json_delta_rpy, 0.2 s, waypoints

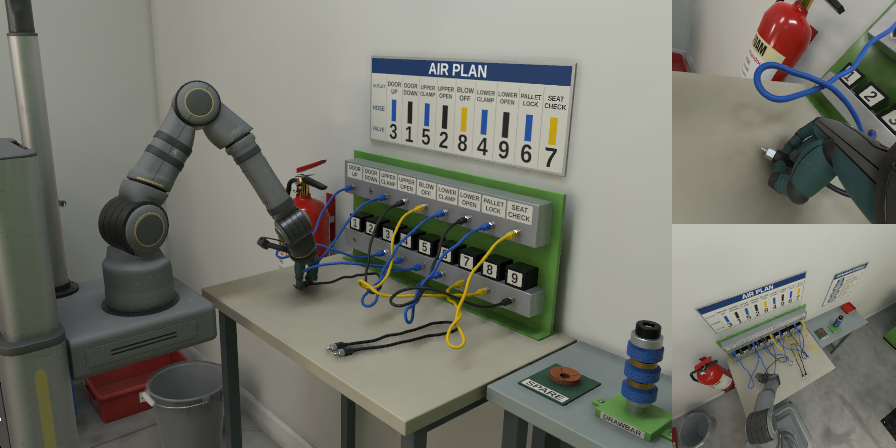R 443 -16 856, -6 12 -99, 91 41 0, 1, tips 15 29 90, 16 48 91, 5 37 54. Base. Camera -356 -1190 1426, 58 77 -28, 80 -60 0

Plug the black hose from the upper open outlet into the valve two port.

{"arm": {"position": {"x": 0.1, "y": 0.0, "z": 8.5}, "grip": 0.00, "thumb": {"thumb_x": 3.4, "thumb_y": 22.4, "thumb_z": -14.9}, "index": {"index_x": 5.0, "index_y": -21.0, "index_z": -18.0}, "middle": {"middle_x": 0.0, "middle_y": 0.5, "middle_z": -0.8}}}
